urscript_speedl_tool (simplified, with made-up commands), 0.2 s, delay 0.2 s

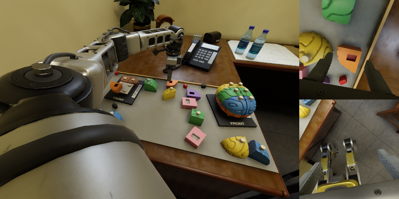R 307 127 -64, 0 100 0, 58 0 -81, 110. L 109 393 582, 0 100 0, 19 0 98, 63. Base. Head 54 45. Camera 1230, 0 71 71, 100 0 0

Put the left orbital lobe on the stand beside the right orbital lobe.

right: speedl(in_tool([0.000, 0.000, 0.000, 0.00, 0.00, 0.00]), a=5)
right: rq_move(0)
left: speedl(in_tool([0.000, -0.001, 0.093, 0.00, 0.00, 0.00]), a=5)
left: rq_move(108)
set_base([0.000, 0.000, 0.00])
set_head([0.00, 0.00])
